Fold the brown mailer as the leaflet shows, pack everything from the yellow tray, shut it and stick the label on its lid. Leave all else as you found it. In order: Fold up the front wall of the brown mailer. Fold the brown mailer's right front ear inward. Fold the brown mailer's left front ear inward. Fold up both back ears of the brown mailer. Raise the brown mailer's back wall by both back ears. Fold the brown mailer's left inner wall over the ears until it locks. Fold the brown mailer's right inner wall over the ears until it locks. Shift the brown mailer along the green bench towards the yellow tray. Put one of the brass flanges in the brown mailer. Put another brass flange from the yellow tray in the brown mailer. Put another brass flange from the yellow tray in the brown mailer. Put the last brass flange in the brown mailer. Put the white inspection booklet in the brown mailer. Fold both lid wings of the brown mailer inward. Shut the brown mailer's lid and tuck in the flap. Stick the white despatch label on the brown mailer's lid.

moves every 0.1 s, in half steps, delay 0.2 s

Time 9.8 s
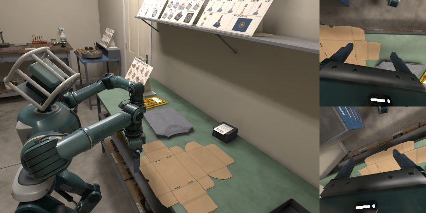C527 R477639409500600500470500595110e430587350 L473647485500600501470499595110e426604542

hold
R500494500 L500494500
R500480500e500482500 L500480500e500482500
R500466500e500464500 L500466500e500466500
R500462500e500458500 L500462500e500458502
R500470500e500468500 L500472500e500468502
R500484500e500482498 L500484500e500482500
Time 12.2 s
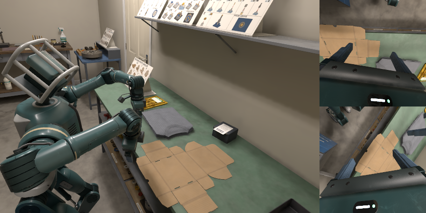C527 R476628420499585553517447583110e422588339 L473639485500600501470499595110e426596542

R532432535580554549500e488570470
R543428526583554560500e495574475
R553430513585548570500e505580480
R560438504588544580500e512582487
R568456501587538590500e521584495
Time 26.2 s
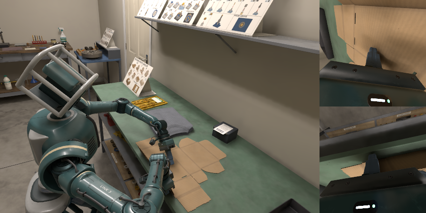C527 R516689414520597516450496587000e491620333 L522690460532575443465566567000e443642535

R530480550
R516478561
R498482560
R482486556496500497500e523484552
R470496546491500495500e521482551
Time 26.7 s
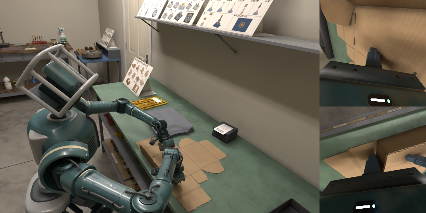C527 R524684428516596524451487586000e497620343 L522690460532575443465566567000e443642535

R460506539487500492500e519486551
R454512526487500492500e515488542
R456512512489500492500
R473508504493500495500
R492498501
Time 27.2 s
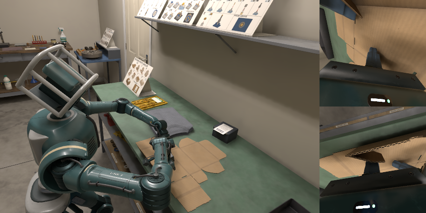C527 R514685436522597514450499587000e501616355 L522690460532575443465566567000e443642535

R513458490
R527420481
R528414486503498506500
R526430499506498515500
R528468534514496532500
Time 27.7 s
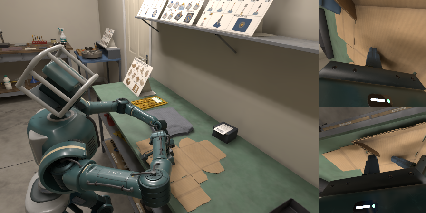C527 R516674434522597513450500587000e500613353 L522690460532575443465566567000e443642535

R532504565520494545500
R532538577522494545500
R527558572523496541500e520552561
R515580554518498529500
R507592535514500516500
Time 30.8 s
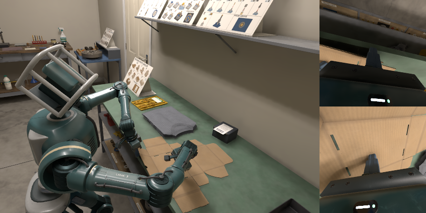C527 R526689453481591538455458579000e504630366 L476689477524597510450503587000e438617542

L570488505
L572490487
L567496465500502502500
L549494454503502504500
L527494447509500505500
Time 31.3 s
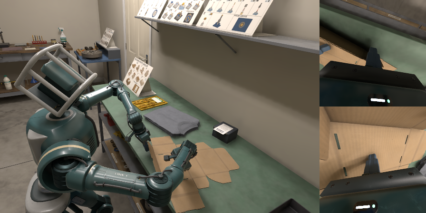C527 R526689453481591537455458579000e504630366 L489685481530595502450514586000e437616543

L518504444513500508500
L503510448513500508500
L492512457511500508500
L491508475
L497498494
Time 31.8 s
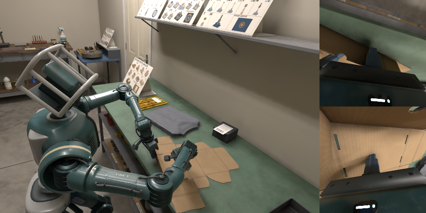C527 R526689453480591537455458579000e504630366 L496686467524596510450504586000e451615527

R492522503 L500468514500500500500
R492520503 L502436529
R492506503 L497418536
R496488501498498502500 L491418539498500502540
R520466489492498497500 L500440542496500503500
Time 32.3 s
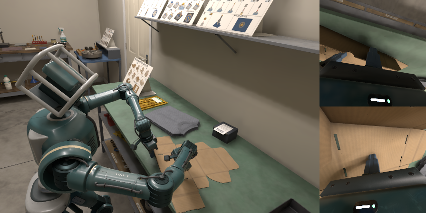C527 R526689453480591537455458579000e504630366 L495679466523597513450500587000e451612526

R549446478487500492540 L518466549493500505500
R556454475485500492540 L537494553491500509500
R552476477485500492540 L551514557488500511500e490516517
R547496478487500492540 L555522560488502511500
R543504480487500492540 L553522558489502509533
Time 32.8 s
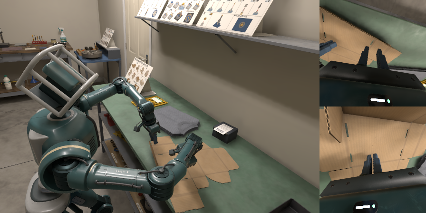C527 R533681449483594529453466581010e504624369 L498666479519598508450503586028e443608535

R541508479487500492540e501490522 L549530553491500509500
R541508481487500492533e501492524 L546540551493500509500
R543508482487500492500e500494528 L540550546495500509500
R541510483487500492500 L537552543497500508500
R543508482487500492500 L530546534497500506500
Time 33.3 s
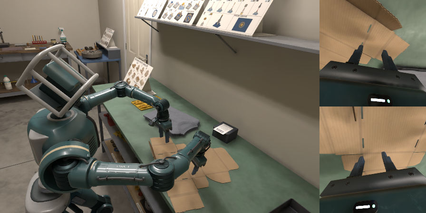C527 R545681444490598518451480585055e505622375 L512674494509600498450506586059e444615536

R541506481489500492500 L523534525499500506500
R532506484491500495500 L512520514
R524506489493500495500 L503508504500500500500
R513504494 L500500500
R504500499498500498500
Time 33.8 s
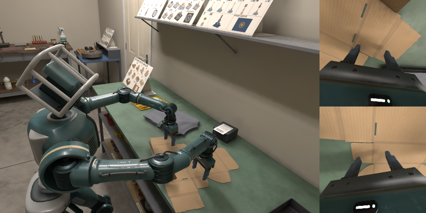C527 R556683438496600506450493586070e505622384 L519685502502600496450505586070e448622532

hold
hold
R491498509504506503460 L506500499498506500460
R480496515509512505460 L512500498498510500460
R475496519513514506460 L517500496496512497460
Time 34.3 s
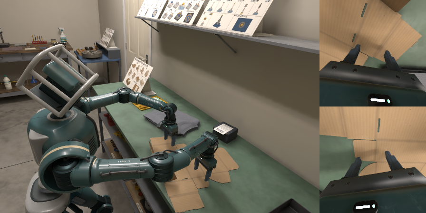C527 R557683438498600505450495586070e504622384 L519685502503600495450505586070e448622532

R478494517514514504460 L517500496496512497460
R477492519512514504460 L517500496496512497460
R475492519511514506460 L515500496496514499461
R475494519511514506466 L515500496496514499500
R478496517513514506500e501496480 L514500498498512498500
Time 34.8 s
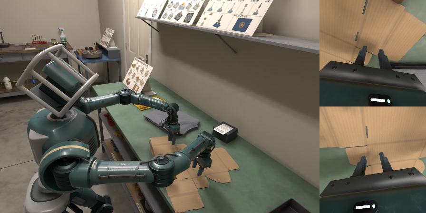C527 R552682443495599515461484591034e505622378 L523684501503600492460509591030e450623529

R475496519515514506500 L517498496498512498500
R473496523517512506500 L515500496496512497500
R461506535525508509500 L505504495494510497500
R449518548535506511500 L493508493492510497500
R435528560547504512500 L469518490490506497500
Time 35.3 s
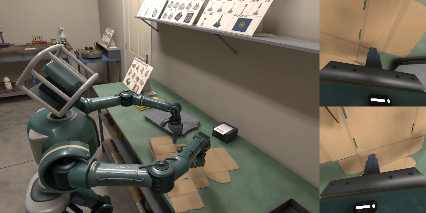C527 R545680448492595529474470592000e505623372 L527684500503599488471512595000e453624525

R433532564553502513500 L450526485488504496500
R454538542537500509500 L461534491
R484540516e496528497 L486536496
R496528501502496502500 L492526497498496502500
R494520497500494502500 L486514496498492502500
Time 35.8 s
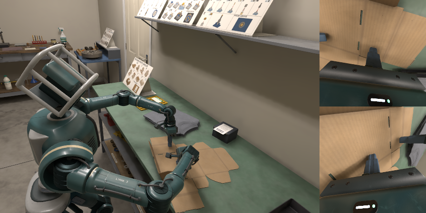C527 R530689462485577562481436574000e502637363 L519691497505598480477520595000e446629534

R488520496498488502500 L473516492500488502500
R480518495496482499500 L459516490499486504500
R476518495496480499500 L451516487499484504500
R476520497496482501500 L455518488499484504500
R478520497496484501500 L461516489499486506500
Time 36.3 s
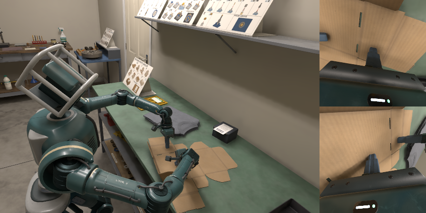C527 R528689462481576562476435572000e502638363 L515691496509598480469521593000e443628538

R482518500496486501500 L467514490499488506500
R488518500 L479498493
R494518501498498502500 L485476494
L479442489501500504500
L464418483505500505500e489446507
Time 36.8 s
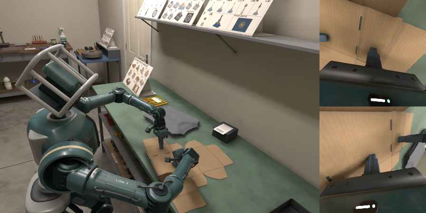C527 R525689461474576559468435569000e502639364 L506690494510598482459521589000e437626543

L452416479507502505500
L445424476509502505500
L435442471509500505500
L424462466509500505500
L419486459514500500500
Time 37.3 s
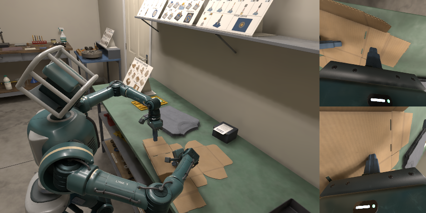C527 R525689461474576560468435569000e502639364 L495670488507599488459514590000e434614545

L421506457519500490500
L427526456525498477500
L439536460526498471500
L463526475517500480500
L489508492
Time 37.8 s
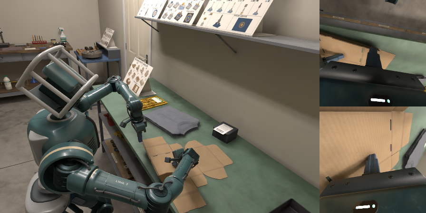C527 R525689461474576560468435569000e502639364 L474670477518598506459502591000e436608542

hold
hold
hold
L502502500
hold
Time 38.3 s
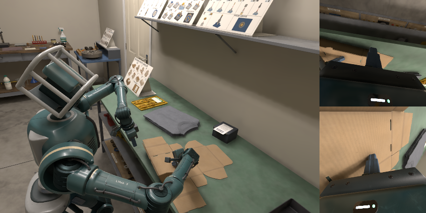C527 R525689461474576560468435569000e502639364 L471672475524597511459500591000e437607541

L504502503
hold
hold
hold
L522538517500504500500
L542574534500510500500e496536516
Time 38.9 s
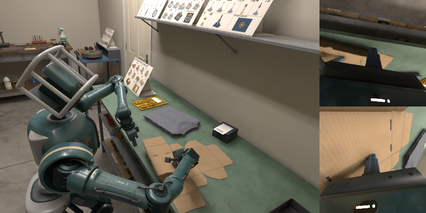C527 R525689461474576560468435569000e502639364 L471672475524597511459500591000e437607541

L544584534500508500500e501542510
L541572528498506498500
L544540530492502497500
L550508537487500494500
L555490528483500492500
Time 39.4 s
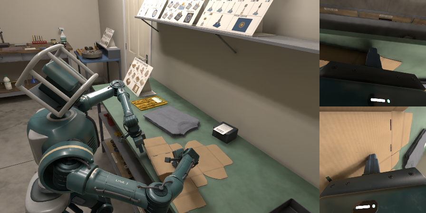C527 R525689461474576560468435569000e502638364 L480689482524597508464501593000e436616543

L552488515485500494500
L535492507490500497500
L516496502496500497500
hold
hold
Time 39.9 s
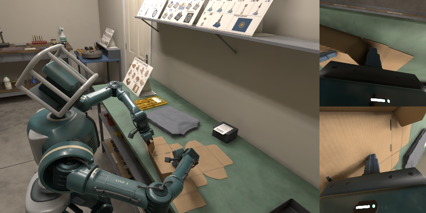C527 R525689461474576560468435569000e502639364 L492687487529596497464514592000e431619547

hold
L524494487
L546488474
L548484460502502500500
L533486452504502503500
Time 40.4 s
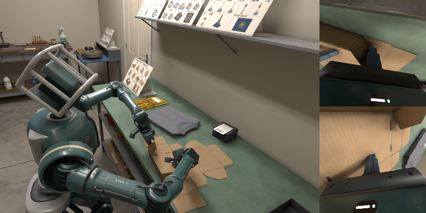C527 R525689461474576560468435569000e502639364 L495686485529596497465514592000e433619546

L517496446510500503500
L506506442513500506500
L491514448515500506500
L483514459514500504500
L487508476
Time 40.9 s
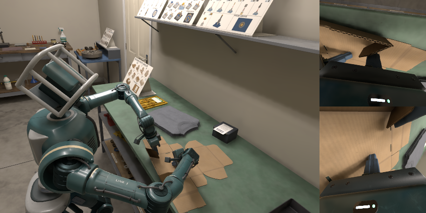C527 R525689461474576560468435569000e502639364 L500685472526597504465505594000e446617533

L497498494502500502500
L504468513e491478509
R496516499 L506436527e479460519
R496502499 L499418536
R499484494492500499500 L495420540498500502540
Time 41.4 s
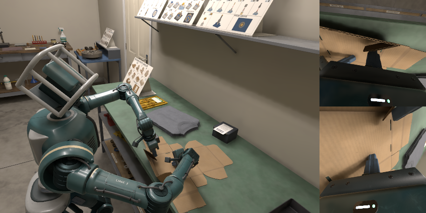C527 R525689461474576560468435569000e502639364 L499681469524597509465500594000e450614528

R521466464473504490500 L507440541496500503500
R545454433454508480540e506420497 L524468544495500507500
R554462427452508479540e507424505 L546494547493500509500
R553474436460506485540 L560512548490500511500
R547492454471504490540 L562520551488500513500
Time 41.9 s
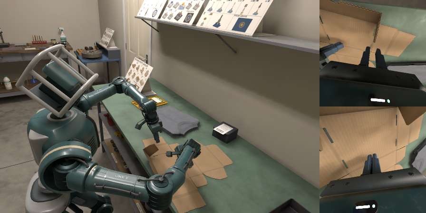C527 R530681452483589542466455583006e503629363 L502666481520598506465502594022e443607535

R543504465479502491540 L562524551490500513535
R542510471483500494540 L558532546493500509500
R542508473485500494532 L555540542495500509500
R540508473487500494500 L549548539497502510500
R540508473487500494500 L544552534499502508500
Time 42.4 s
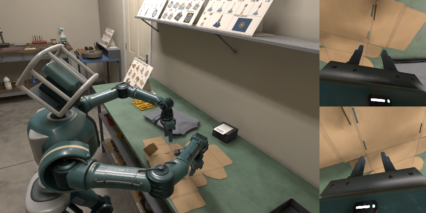C527 R543680441492597521466478591051e504622368 L518672493509600497464506593058e447614532

R540508473485500494500 L534548529499500506500
R540508475485500494500 L527538522499500506500
R533508478489498494500 L515520512
R525506481490500497500
R513502490
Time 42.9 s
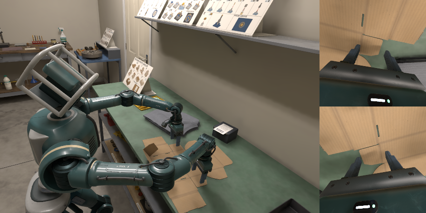C527 R553682434497600508465491593070e505622374 L528684501501600494465506593070e454623523

hold
hold
hold
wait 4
R497522504e499502504 L499522496
R497540508500498500500 L497542492500498500500
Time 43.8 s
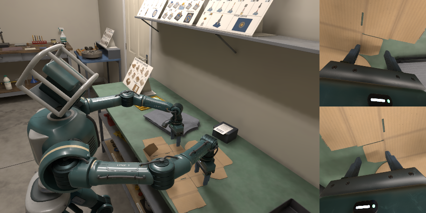C527 R556683432498600505465495594070e505622376 L528684501502600495465505593070e454623523

R497538510 L499542492
R497524508 L503524490
R494512511 L504512486
R494506515 L506504485
R494504513 L504504486
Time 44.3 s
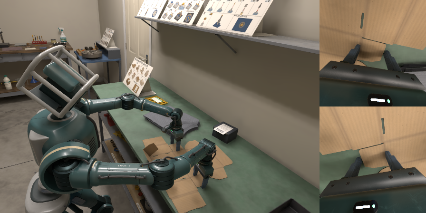C527 R555690434498600505464495593070e505624378 L528691499502600495464505593071e455627522

R495504509500500500500 L503502490500500500500
R495498507490498497500 L503498490510502503500
R497492510483498494500 L503492490517502506500
R494480511490500497500 L504478486
R494468513506500503488 L504466484494500497488
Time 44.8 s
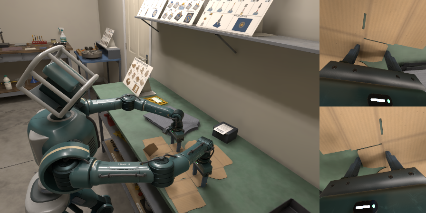C527 R555690435501600498464502593071e505624380 L528691498499600502464498593072e456627518

R494464513513498506500 L504462484485500494500
R494468511517498506478 L504468486483502492483
R500488498526498505500 L497488504478502487500
R504512482533498506500 L491510519472502482500e456508575
R507534477531500506500 L491532525472500482500
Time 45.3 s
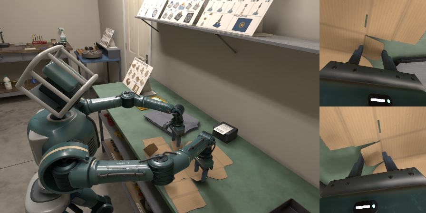C527 R555681435500600503465497594052e505621379 L528683498502600498464503593052e456623519

R506538485526502503500 L494536517478498485500
R500528502516502500500 L500526498487498490500
R494506515508502497500 L506506485495498493500
R491474523517502496500 L509474477492498487500
R491452525525504495500 L509452477485496480500
